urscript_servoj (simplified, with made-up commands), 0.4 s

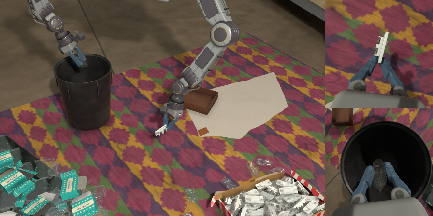R joints 103 20 -11 127 -32 6 -130, 195 -187 305, -8 50 -86, 99 16 0, 22. L joints 35 44 68 83 -2 26 76, 247 217 110, 31 -18 -93, -51 -86 0, 4. Torso joints 13. Base. Camera 1334 553 1090, -75 -25 -61, -33 94 2
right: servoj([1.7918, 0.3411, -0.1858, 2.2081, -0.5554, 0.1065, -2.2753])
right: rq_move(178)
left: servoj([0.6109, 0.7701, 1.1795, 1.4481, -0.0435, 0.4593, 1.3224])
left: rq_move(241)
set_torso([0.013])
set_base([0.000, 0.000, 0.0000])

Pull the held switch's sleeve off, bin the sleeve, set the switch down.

right: servoj([1.7911, 0.3405, -0.1848, 2.2083, -0.5552, 0.1076, -2.2748])
right: rq_move(79)
left: servoj([0.6109, 0.7706, 1.1796, 1.4493, -0.0444, 0.4595, 1.3220])
left: rq_move(255)
set_base([0.000, 0.000, 0.0001])
